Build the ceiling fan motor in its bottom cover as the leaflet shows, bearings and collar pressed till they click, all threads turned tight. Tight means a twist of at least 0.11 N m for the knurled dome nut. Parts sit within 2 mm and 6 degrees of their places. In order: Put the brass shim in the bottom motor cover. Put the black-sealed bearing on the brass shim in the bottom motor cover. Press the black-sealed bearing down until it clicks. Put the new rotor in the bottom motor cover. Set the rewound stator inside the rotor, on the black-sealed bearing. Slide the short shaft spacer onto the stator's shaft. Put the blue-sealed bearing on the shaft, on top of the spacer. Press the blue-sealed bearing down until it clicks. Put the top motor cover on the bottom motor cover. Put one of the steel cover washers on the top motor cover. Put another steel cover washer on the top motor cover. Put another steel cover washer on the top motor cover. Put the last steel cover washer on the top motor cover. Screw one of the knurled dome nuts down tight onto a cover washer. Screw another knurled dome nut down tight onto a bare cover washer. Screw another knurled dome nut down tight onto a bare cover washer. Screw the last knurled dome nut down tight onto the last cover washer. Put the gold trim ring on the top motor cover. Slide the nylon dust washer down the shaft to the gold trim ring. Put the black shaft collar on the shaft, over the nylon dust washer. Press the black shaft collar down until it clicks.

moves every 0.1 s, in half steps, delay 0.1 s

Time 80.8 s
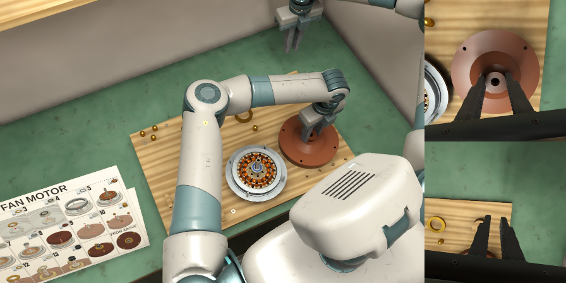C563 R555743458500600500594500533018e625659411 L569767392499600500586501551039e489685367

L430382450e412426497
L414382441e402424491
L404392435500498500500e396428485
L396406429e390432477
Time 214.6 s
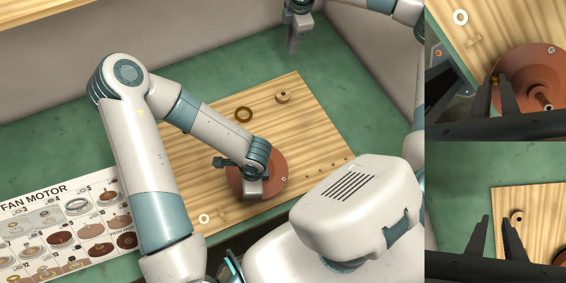C563 R555742457500600500520500402026e626667412 L518766343500600500499500600016e450650356

hold
hold
L500502497500454500510
L500502497500408500509
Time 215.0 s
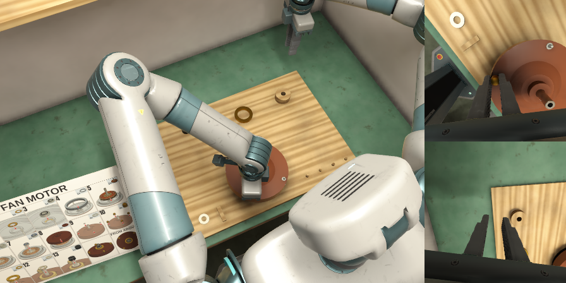C563 R555742457500600500520500402026e626667412 L518766343500600500502500600016e450649356

L500500497500368500500
L500500500500354500500
L498500499500348500500
L500502497502346501500
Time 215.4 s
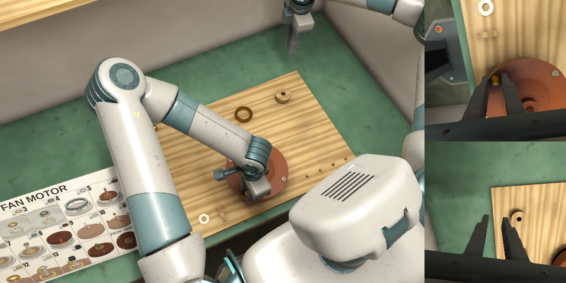C563 R555742457500600500520500402026e626667412 L518766343500600500448500585025e447653356

L500502497502346501500
L500502497502362501500
L501500498500438500500
L500500497500524500475e503488500
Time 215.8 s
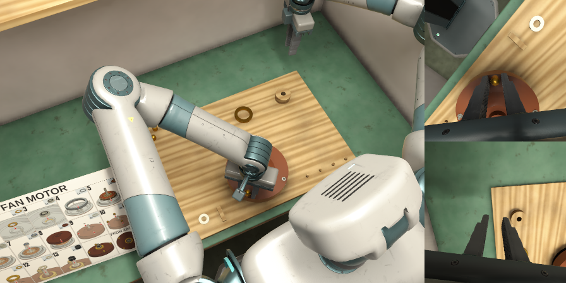C563 R555742457500600500520500402026e626667412 L518766343500600500402500520025e444660356

L500500497500578500500
L500502497500592500500
L500502497500586500500
L500502497500580500500
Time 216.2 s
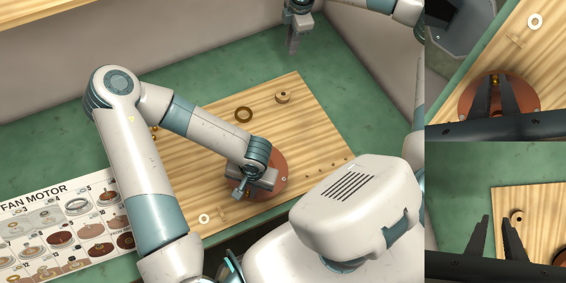C563 R555742457500600500520500402026e626667412 L518766343500600500408500539016e445658356

L500502497500578500500
L500502497500576500500
L500502497500564500500
L500502497500548500500
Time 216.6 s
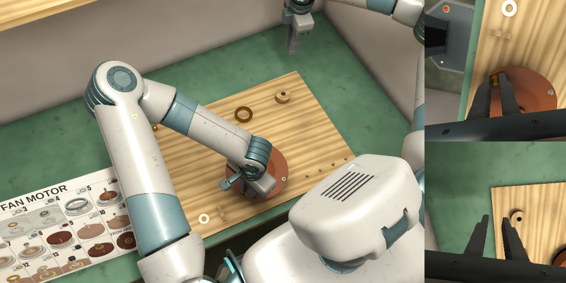C563 R555742457500600500520500402026e626667412 L518766343500600500432500574016e447655356

L501502498500534500500
L501502498500528500500
L501500498500526500500
L500500497501526498500
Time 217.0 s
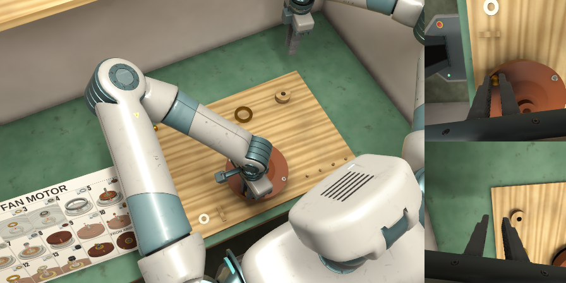C563 R555742457500600500520500402026e626667412 L518766343500600500451500587015e448653357

L500500497501526498500
L500500497500528500500
L500500497500528500500
L500502497500496500500
